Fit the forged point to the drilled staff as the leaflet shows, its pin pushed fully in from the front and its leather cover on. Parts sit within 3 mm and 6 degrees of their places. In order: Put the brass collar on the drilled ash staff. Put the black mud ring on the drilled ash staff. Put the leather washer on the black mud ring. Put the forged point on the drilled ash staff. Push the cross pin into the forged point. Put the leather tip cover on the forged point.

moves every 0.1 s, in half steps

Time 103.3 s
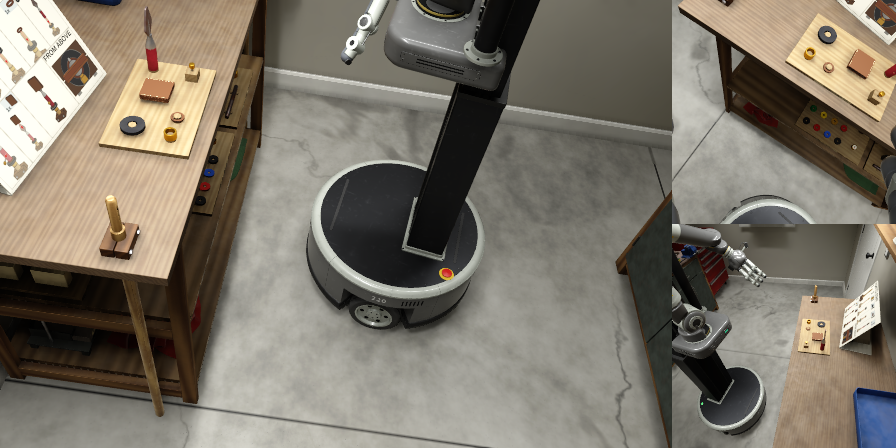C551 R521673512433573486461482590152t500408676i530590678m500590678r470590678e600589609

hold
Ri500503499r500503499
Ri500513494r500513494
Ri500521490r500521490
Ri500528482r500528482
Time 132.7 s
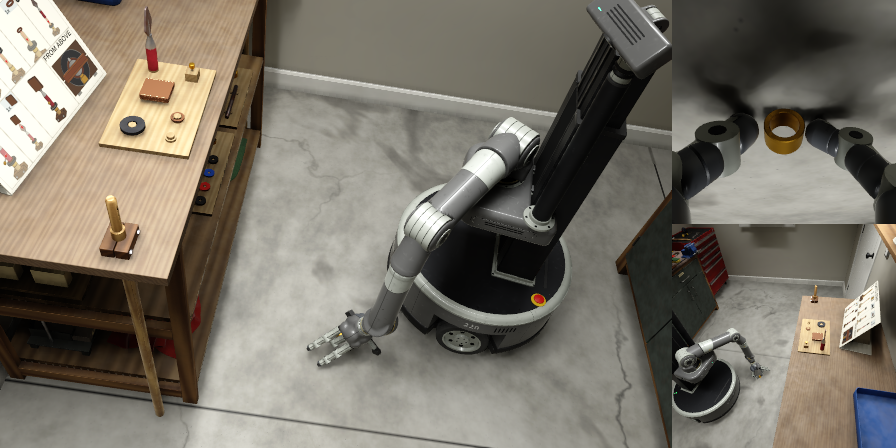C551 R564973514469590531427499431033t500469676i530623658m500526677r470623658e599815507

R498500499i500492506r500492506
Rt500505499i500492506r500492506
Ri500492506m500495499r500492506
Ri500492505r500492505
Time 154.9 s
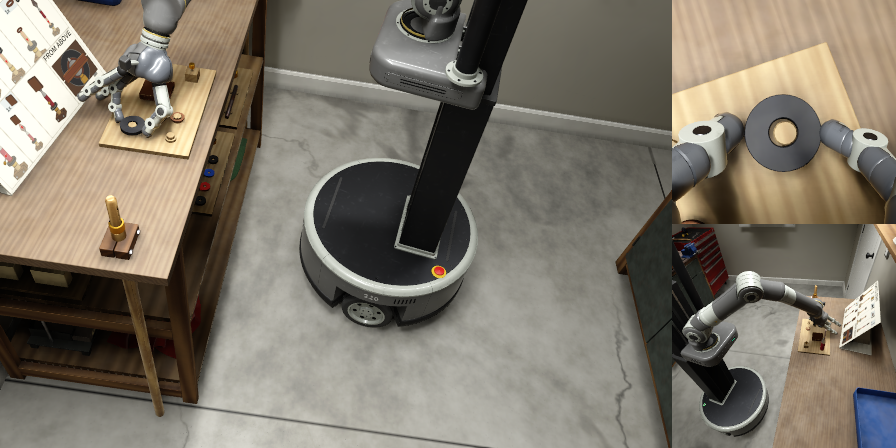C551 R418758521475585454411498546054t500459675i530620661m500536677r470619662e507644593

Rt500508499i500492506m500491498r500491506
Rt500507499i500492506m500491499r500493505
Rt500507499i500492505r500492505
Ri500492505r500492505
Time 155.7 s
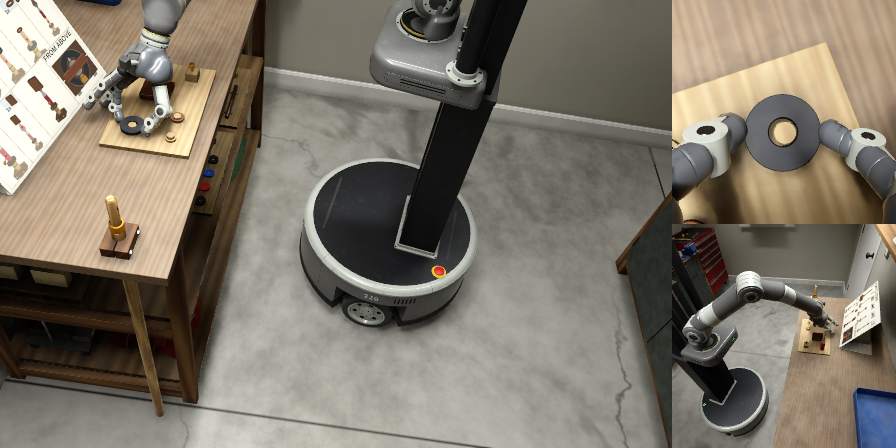C551 R418758521475585454411498546050t500461675i530600675m500535678r470600674e507644593

R500488500
R501470496i500499500r500496502
R502450475500504500500
R506442449500508500500
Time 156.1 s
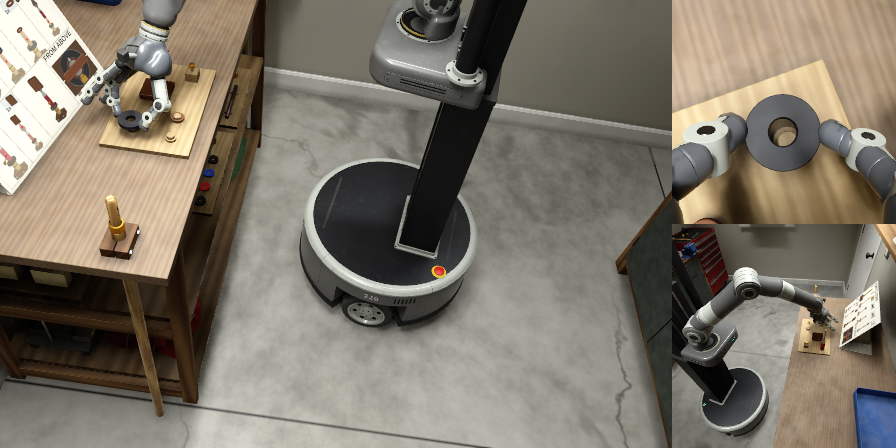C551 R418750517474585454412498548050t500462675i530598675m500535678r470596676e509641591

R510446425502512501500i500498500r500497501
R512452415502514501500
R512456409500514500500
R512458409499516502500
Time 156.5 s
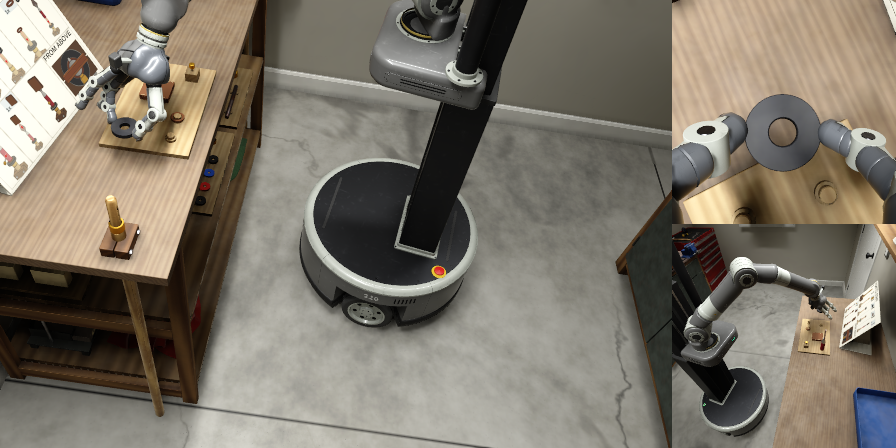C551 R420740498469585457418498557050t500462675i530595676m500535678r470594677e516637577

R514458410499518502500
R516456408499520502500
R515456410502520501500
R515458410502522501500
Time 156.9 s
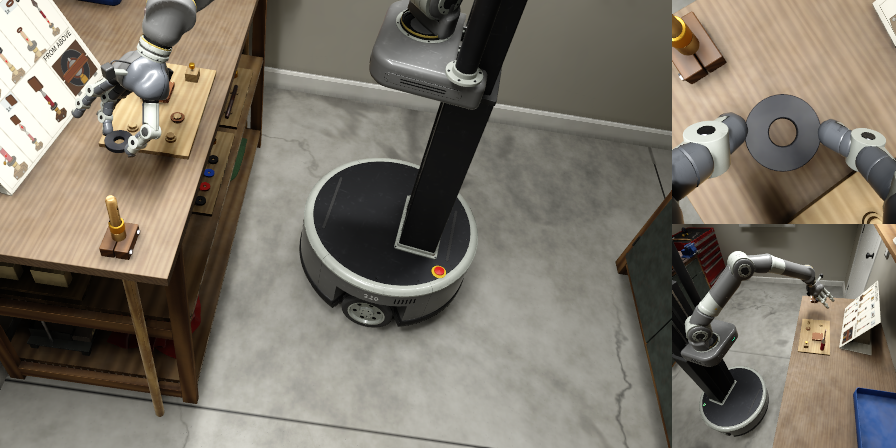C551 R423731479463585463427498568050t500462675i530595676m500535678r470594676e524637560

R514458410499524502500
R516456408499524502500
R516458408501524503500
R516468408501526503500
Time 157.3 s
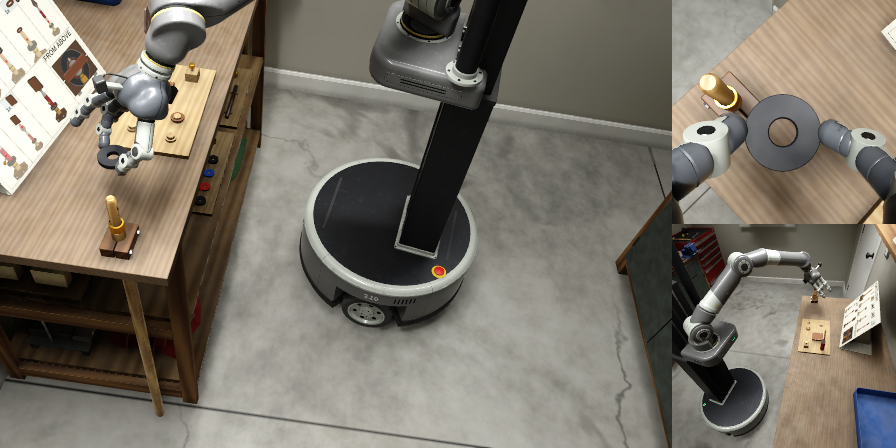C551 R426721459456585471441498581050t500462675i530595676m500535678r470594676e531643543

R515490412500526500500
R511508417500526500500
R507520437499520502500
R505522461499512502500
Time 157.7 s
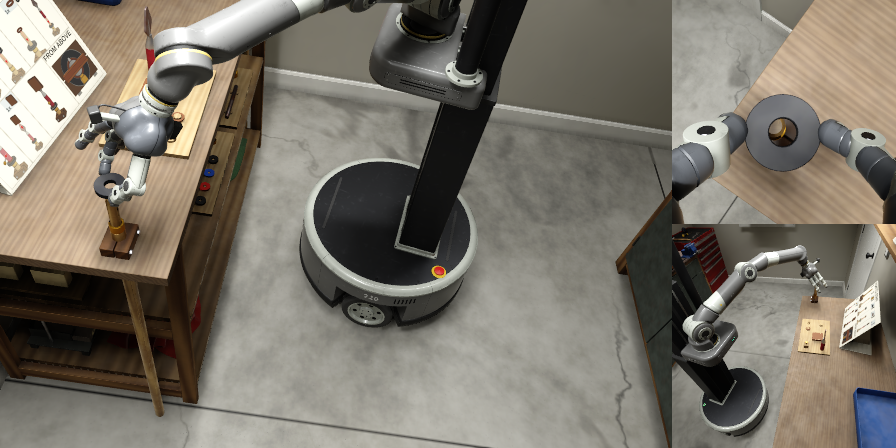C551 R428723444452585478455498589050t500462675i530595676m500535678r470594676e532661528

R501510485499506502500
R499502497
hold
hold
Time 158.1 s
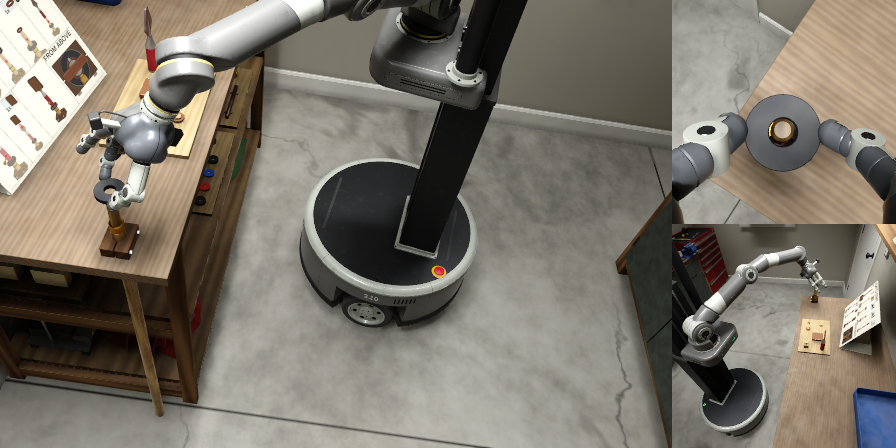C551 R428724442451585479458498591050t500462675i530595676m500535678r470594676e531665527

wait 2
R499500502
hold
R497498501
hold
R499500502
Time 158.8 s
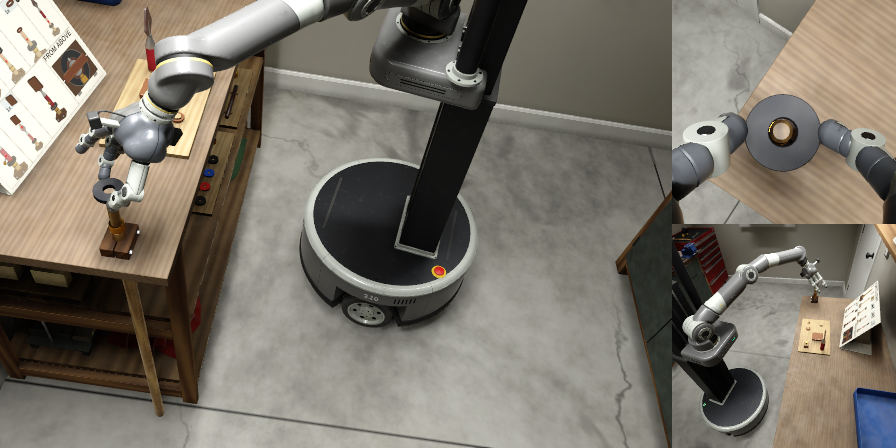C551 R428724442451585479457498590050t500462675i530595676m500535678r470594676e531665527

hold
R500502500
R501508498502500501500
R501518498
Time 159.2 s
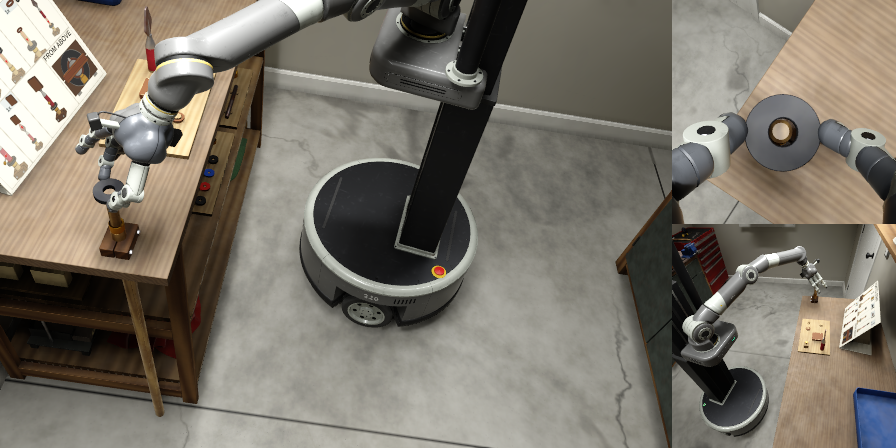C551 R428725442451585479457498590050t500462675i530595676m500535678r470594676e531665526

R501526498502500501500
R500534500
R500550500
R500560500
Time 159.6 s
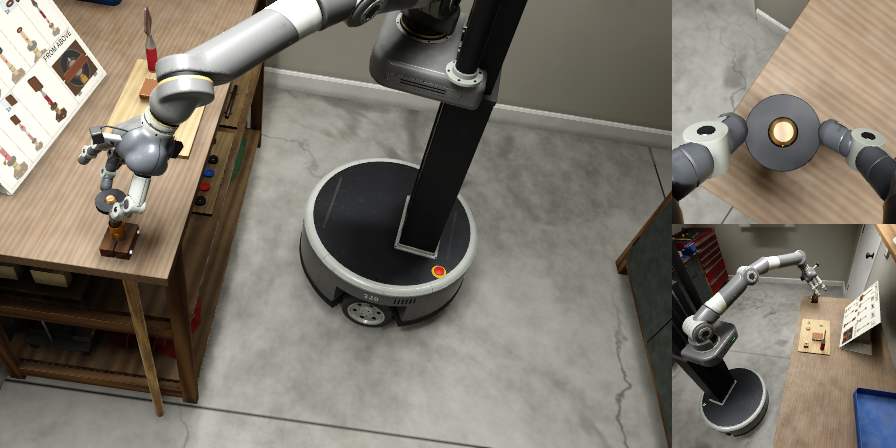C551 R428732441451585481458496590050t500462675i530595676m500535678r470594676e531668525

R500562500
R502550501
R502534501
R501520503
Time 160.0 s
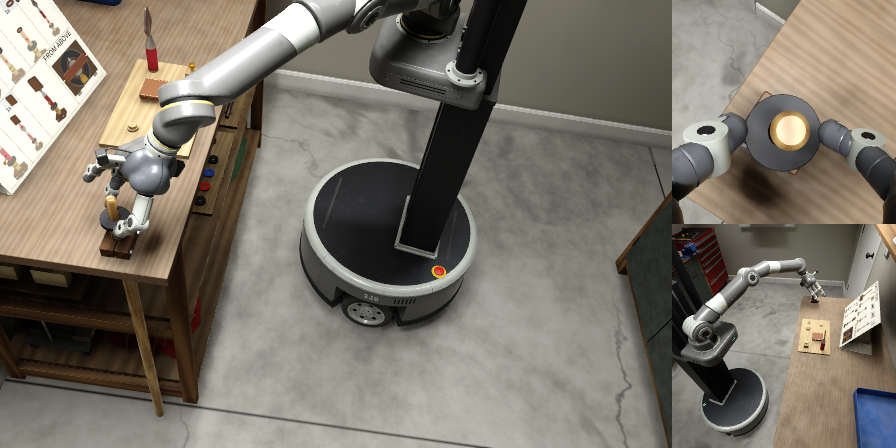C551 R428744441451585481457496590050t500462675i530595676m500535678r470594676e531670524

hold
R500500500
hold
hold
